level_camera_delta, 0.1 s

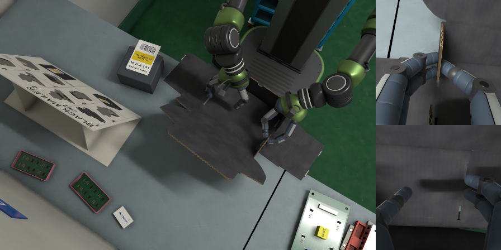R 128 965 415, -15 97 -18, -87 -5 49, 72, tips 0 -46 145, 12 44 147, -12 43 147. L 258 953 281, -48 61 -62, -79 0 62, 0, tips 0 8 144, 12 -6 145, -12 -6 146. Base. Camera 1812, 1 95 32, 100 -1 0

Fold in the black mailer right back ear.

R462488506502476501499t500501500i500500500m500500500 L501508500500500500500t500473483i500522487m500524486 B500500500
